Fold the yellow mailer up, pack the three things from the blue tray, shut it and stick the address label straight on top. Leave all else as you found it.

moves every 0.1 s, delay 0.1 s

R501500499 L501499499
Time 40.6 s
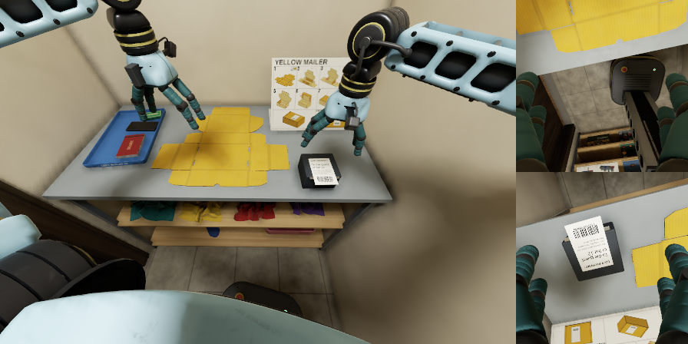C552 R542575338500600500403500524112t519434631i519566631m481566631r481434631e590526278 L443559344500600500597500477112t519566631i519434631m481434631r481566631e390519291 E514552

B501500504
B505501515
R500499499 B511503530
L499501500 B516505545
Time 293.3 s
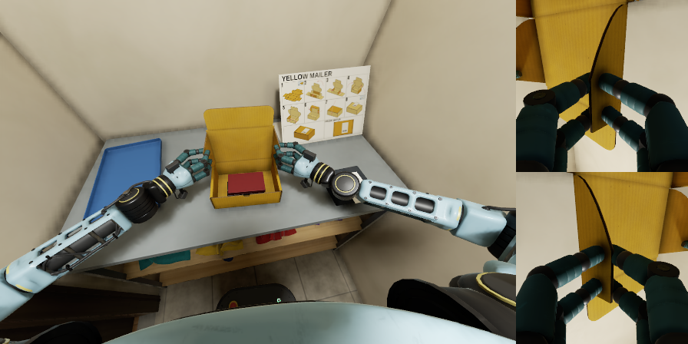C552 R512599354428510569431499428000t519495629i519509632m481507631r481493630e612573273 L453600348556511582417500556000t519504629i519491632m481493631r481506630e376584241 E494552

R502498501501492500500t500499500i500501500m500501500r500499500 L495499500500509500500t500501500i500499500m500499500r500501500
R508498503501489499500t500497500i500503500m500503500r500497500 L490499501500513500500t500503500i500497500m500497500r500503500
R513499504500488499500t500495500i500504499m500504499r500495500 L485499500501515500500t500505500i500496499m500496499r500505500
R518500502500487499500t500484502i500514499m500516499r500485501 L481500498501515500500t500516501i500487499m500485499r500515500
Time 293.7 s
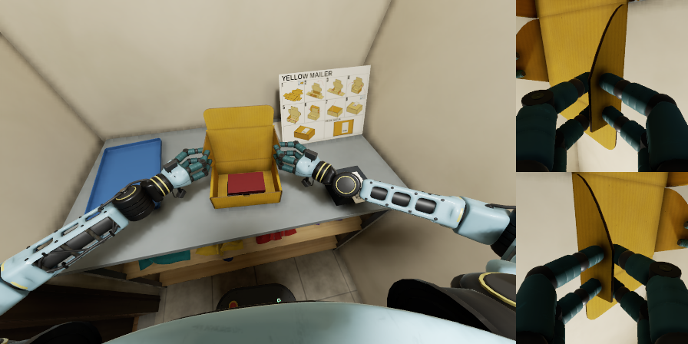C552 R513599354423509563436500423003t519493629i519512632m481510632r481490630e612571273 L451599348563511577422501563003t519506629i519487632m481490632r481509630e374581242 E494552

R524501497499486499500t500470501i500525499m500526499r500469500 L475500493500515501500t500531501i500477499m500475499r500530500
R532501494499484499500t500473501m500524500r500466499 L468499489500514501500t500532500i500478499m500476499r500534498
R538501495499483499500t500485500r500480499 L463499489500515500500t500516500i500486499m500485499r500517499
R541501500499481499500t500496500r500496500 L460499493500517500500t500503500i500494500m500493500r500504500
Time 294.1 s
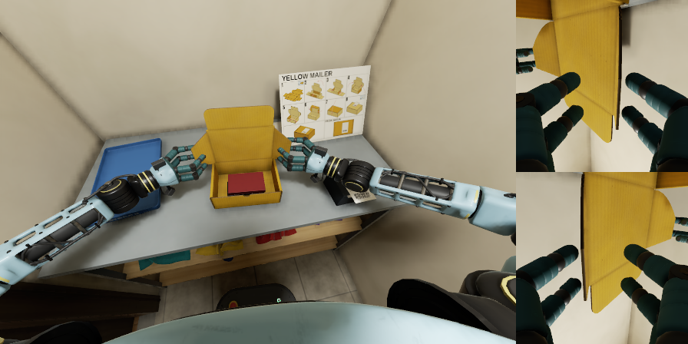C552 R519599354416509554446500416049t519467631i519531631m481531631r481465631e614563274 L445599346573511568432500573049t519534631i519469631m481470631r481534631e372576242 E494552

R538502511499479499500m500502500r500504501 L461500504500519500500m500498500r500497501
R532503523499477499500r500505501 L464501517500521500500r500497501
R517503533499475499500 L477501530500524500500
R500501539499473499500 L493501539500525500500
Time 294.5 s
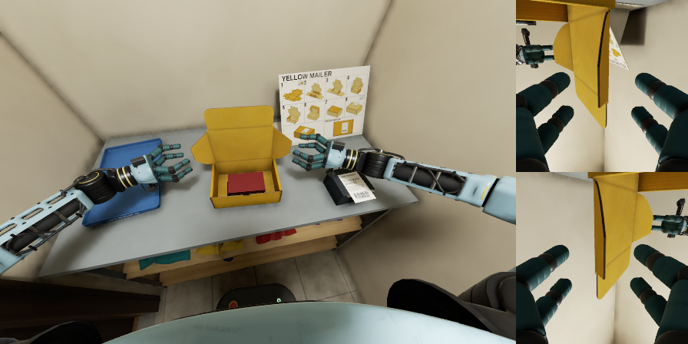C552 R532599358406510533467500406058t519463631i519537631m481537631r481462631e612559280 L432599348586510551449500586058t519537631i519463631m481463631r481538631e374576249 E494552

R483500541500473499500 L509500544500526500500
R473498539500474500500 L520500544500525501500
R475497528500481500500 L520498532499519501500
R482497515
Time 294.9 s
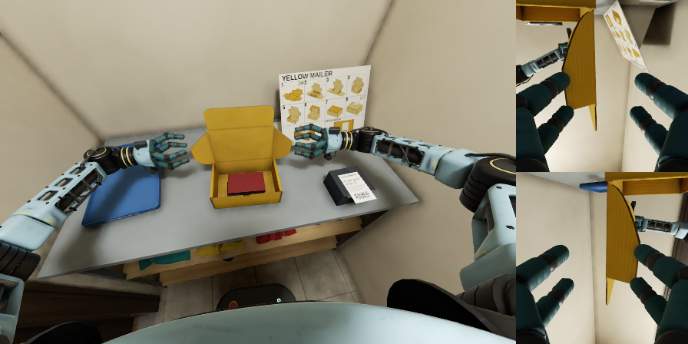C552 R529600368401511508492500400059t519463631i519537631m481537631r481463631e599562295 L433600358595509529471500596058t519537631i519463631m481463631r481537631e384581267 E494552

R491497504 L508497505
hold
hold
hold
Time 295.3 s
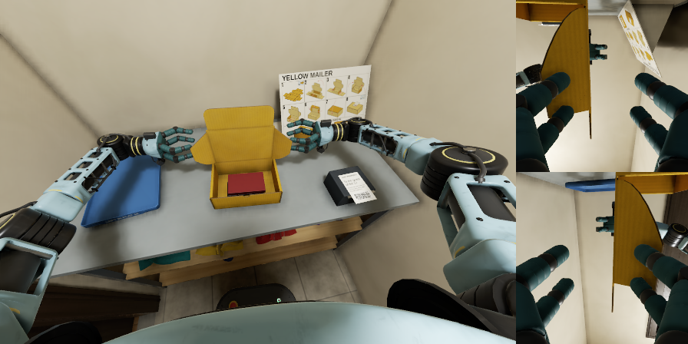C552 R525599371401511498502500400059t519463631i519537631m481537631r481463631e589564302 L437599363598510519481500598058t519537631i519463631m481463631r481537631e391579277 E494552

R492500495t500505500i500495500m500495500r500505500 L511500496500502500500t500495501i500505500m500505500r500495500
R485499489 L521499492500504500500
R479498482t500505500i500495500m500495500r500505500 L529499486t500495500i500505500m500505500r500495500
R478498479t500505500i500495500m500495500r500505500 L530498484t500495500i500505500m500505500r500495500
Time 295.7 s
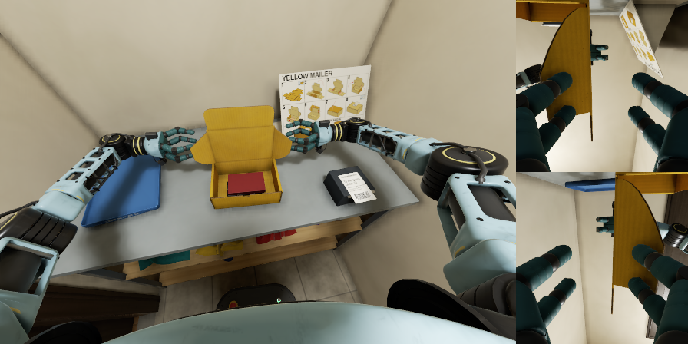C552 R522599370401510499501500400051t519467631i519533631m481533631r481467631e591563300 L440599361598511517483500599050t519533631i519467631m481467631r481534631e391580276 E494552

R476499479t500505500i500495500m500495500r500505500 L529499485t500495500i500505500m500505500r500495500
R474499482t500504500i500495500m500495500r500505500 L529499488t500495500i500505500m500505500r500495500
R472499486t500504500i500495500m500495500r500505500e498497503 L530499492t500495500i500506500m500504500r500495500
R471499490t500504500i500495500m500495500r500505500 L530500496t500495500i500506500m500504501r500495500
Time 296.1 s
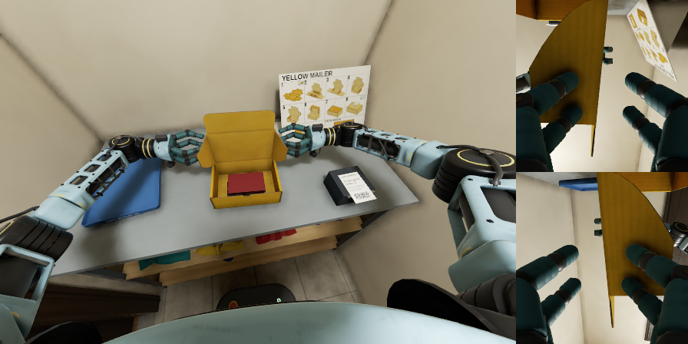C552 R515599365401510499501500400040t519472631i519528631m481526631r481472631e594563299 L449599358598511516484500599039t519527631i519472631m481474630r481528631e389582273 E494552

R473499494t500504500i500495500m500496500r500505500 L528500500t500495500i500506500m500504501r500495500
R475499497t500504500i500495500m500496500r500505500 L525500502t500495500i500506500m500503501r500495500
R479499499t500504500i500495500m500497500r500505500 L521500504t500495500i500506500m500504501r500495500
R482499501t500504500i500495500m500497501r500505500 L517499505t499500500i500506500m500499500r500495500
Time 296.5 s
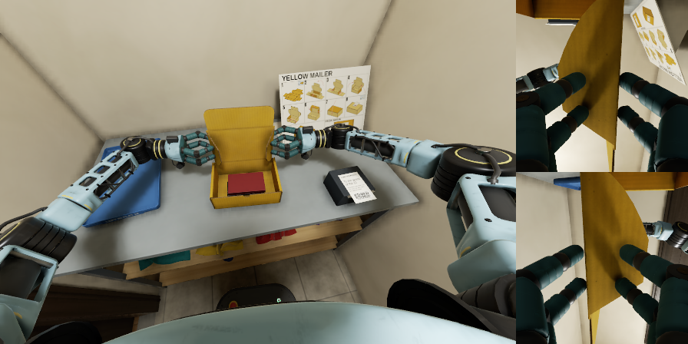C552 R507599363401510498502500400029t519477631i519522631m481520630r481477631e592562300 L457599358598510515484500599026t519522631i519479631m481480631r481523631e391583274 E494552

R485500501t500504500i500495500m500502501r500505500 L515499505t500501500i500506500r500495500
R485500501t500504500i500495500r500501500 L515499505i500506500m500498500r500498500
R483500502t500499500i500495500r500499500 L515499505t500492498i500508497m500510498r500492498e508498509
R482499502t500503499i500494498m500492498r500508498 L516499505t500492498r500493498e508498510
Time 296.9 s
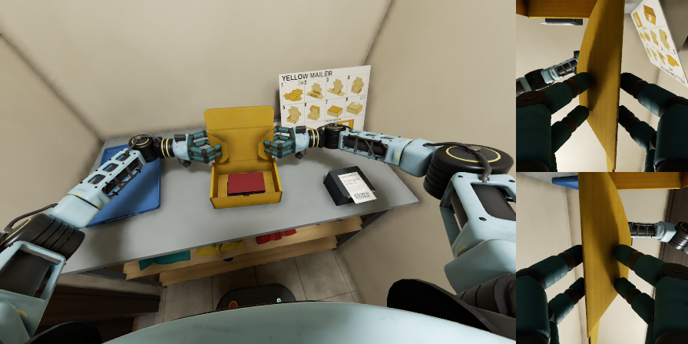C552 R503599363401510498502500400021t519481631i519517631m481520631r481481631e590563302 L461599359598511515485500599021t519522631i519485631m481479631r481519631e393583276 E494552

R486499502t500513495i500480491m500477491r500523491 L513500505t500493498i500507497m500510497r500492497
R491499503t500509497i500488495m500485495r500515495 L508499504t500495499i500507498m500507498r500491497
R496499503t500507498i500489496m500490496r500512495 L504499503t500495499i500507498m500507498r500492497
R497499502t500505499i500491497m500492497r500511496 L502499502t500495499i500508497m500507498r500492497
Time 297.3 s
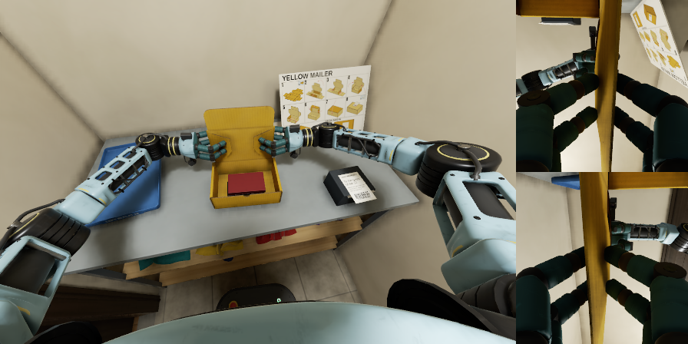C552 R498599365401510499501499400005t519488628i519509628m481510628r481489629e587563303 L465599361598511516484500599006t519513629i519491629m481490628r481512629e395583278 E494552

R498499501t500506499i500489496m500490497r500513495 Lt500494498i500509496m500507497r500491496
Rt500507498i500488495m500489496r500514494 L502499501i500510496m500508497r500490496
Rt500507497i500487494m500488495r500515493 L502499500t500493497i500511495m500509496r500489495
Rt500508497i500486493m500486494r500516493 Li500512495m500510496r500488495
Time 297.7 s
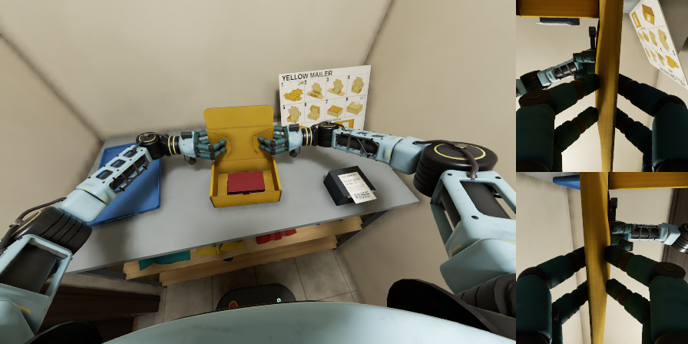C552 R498599366401510499501499400004t519488629i519509629m481510628r481489629e586563304 L465599362598511516484500599005t519512629i519491629m481490628r481512629e395582279 E494552

Rt500509496i500484492m500485493r500517492 Lt500492497i500513494m500512495r500486495
Ri500483491m500484492r500518491 Lt500491496i500514493m500513494r500485494
Rt500507496i500487493m500488494r500515493 L502499498t500493497i500511495m500510496r500488495
R499499495t500503499i500496498m500496498r500505498 L502499495t500498499i500504498m500503498r500496498
R501499492t500499500i500501500m500501500r500499500 L501499492t500501500i500499500m500499500r500501500
R510499491t500497500i500503500m500503500r500497500 L492499489t500503500i500497500m500497500r500503500
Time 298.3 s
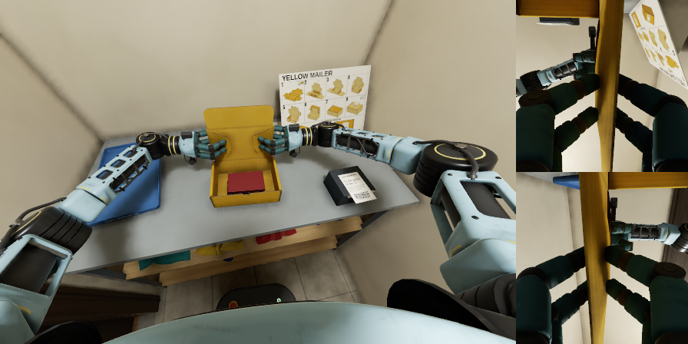C552 R498599365401510499501499400005t519488629i519509628m481510628r481489629e586563303 L465599362598511516484500599005t519513629i519491629m481490628r481512629e395582278 E494552

R520499492t500495500i500505500m500505500r500495500 L482499488t500505500i500495500m500495500r500505500
R528499494t500489501i500514501m500512501r500488501 L473499488t500510501i500486502m500488502r500512501
R532499496t500488502i500513502m500513502r500487501 L470499490t500511501i500487502m500487502r500513501
R535500500t500489502m500512502r500488501 L466499493t500509501m500487502r500512501
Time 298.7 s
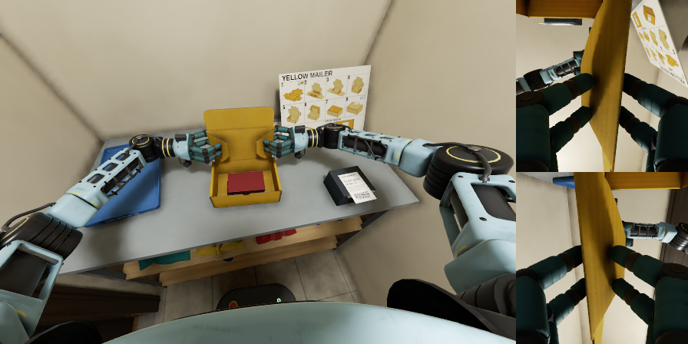C552 R504599363401510499501500400023t519478630i519518629m481520630r481480630e590563301 L460599359598511516484500599023t519522630i519482630m481480630r481521630e392582276 E494552

R539500503t500498501m500509501r500494501 L462500495t500504501m500491501r500505501
R542500504500499500500t500502500i500502501m500502501r500500501 L458500495t500499500m500497500r500499500
R541497504501499499500m500498500 L458499494500501501500t500497500m500502500r500497500
R532484502502500491500m500496500r500503500e512478494 L463498491501503505500m500504500
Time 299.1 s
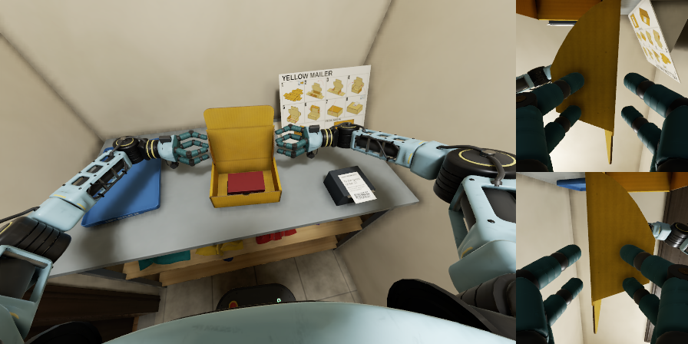C552 R517599364401511499501500400034t519474631i519525631m481528631r481473631e594562298 L447599357598511516484500599034t519526631i519476631m481471631r481527631e388581272 E494552

R521467500504501481500e518462491 L470496488502506510500
R513450498506502470500r500501500e520444487 L473495485502509516500i500499500
R507439497508502463500e515435486 L475494482503512520500
R502435496509502458500 L474494480503513523500
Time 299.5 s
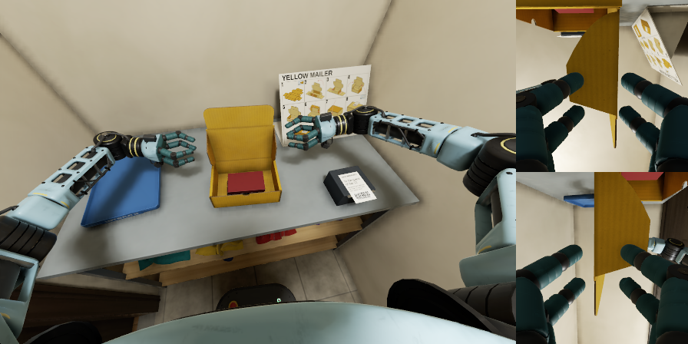C552 R522590365405530500501503400034t519475631i519525631m481526631r481475631e599553296 L438599354597521510490497599033t519525631i519475631m481475631r481526631e386577272 E494552

R496436497510503457500 L475495479503514524500
R486442498510503456500 L475496478503514524500
R476450499510503455500 L477496477503514524500
R462459499510503455500 L479497476503514524500
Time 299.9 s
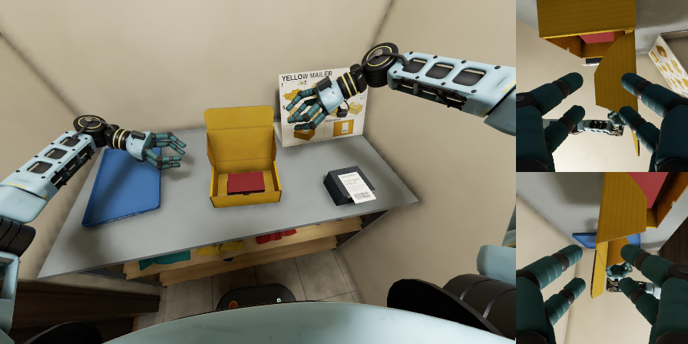C552 R521573364427568507502512401034t519475631i519525631m481525631r481475631e599533293 L430598348590544498505493600034t519525631i519475631m481475631r481526631e382570272 E494552

R451467499510503455500e421433512 L480499474503513524500
R441473499510504455500 L482500472503513524500
R435478499511503455500e389457511 L483501471503514524500
R431481499511503455500e379478509 L484501470503514524500
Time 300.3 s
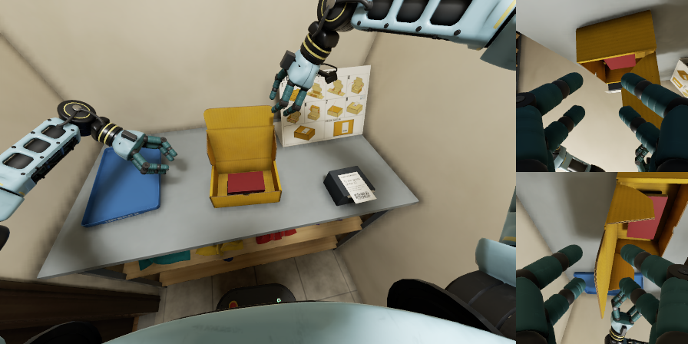C552 R506562365472594517508520402034t519475631i519525631m481525631r481475631e571509297 L423598339573568488523494597034t519525631i519475631m481475631r481526631e378563269 E494552

R430485498510503457500e373499505 L486501471503514524500
R434494495508502466500e388515502 L487501473502513522500
R442503493506502477500e412526502 L489501476502511520500
R460507492 L493500482501508514500
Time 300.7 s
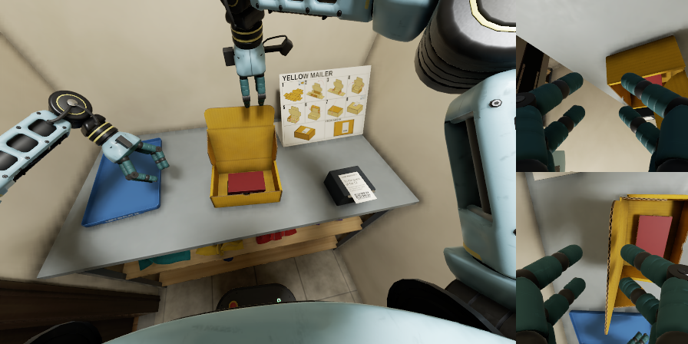C552 R487559365511596526514525404034t519475631i519525631m481525631r481475631e538509298 L419600330552583481537498593034t519525631i519475631m481475631r481526631e376560265 E494552

R479507494502500495500
L501499495
hold
hold
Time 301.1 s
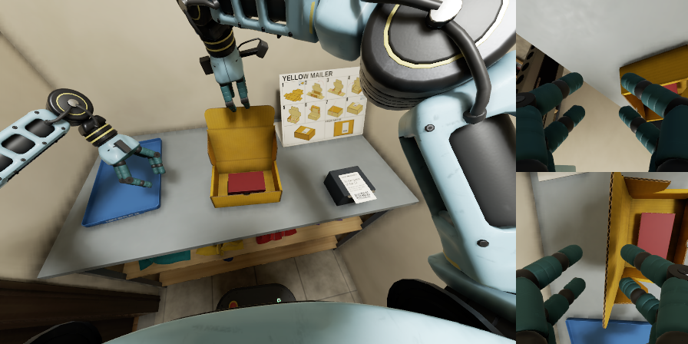C552 R482560365515595528515526404034t519475631i519525631m481525631r481475631e532513299 L418600328546587480540500591034t519525631i519475631m481475631r481526631e375559264 E494552

hold
hold
hold
L502499499
